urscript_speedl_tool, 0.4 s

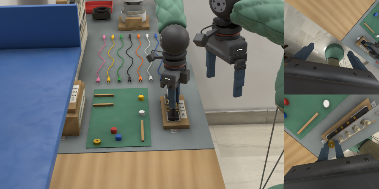R 82 712 1292, 0 100 0, 40 0 91, 21. L 189 525 1051, 0 100 0, -41 0 91, 110. Camera 790, -1 47 88, 100 2 0

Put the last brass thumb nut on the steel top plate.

speedl(in_tool([0.008, -0.009, -0.051, -0.01, -0.01, -0.10]), a=5) # right
rq_move(172) # right
speedl(in_tool([0.000, 0.000, 0.000, 0.00, 0.00, 0.00]), a=5) # left
rq_move(0) # left
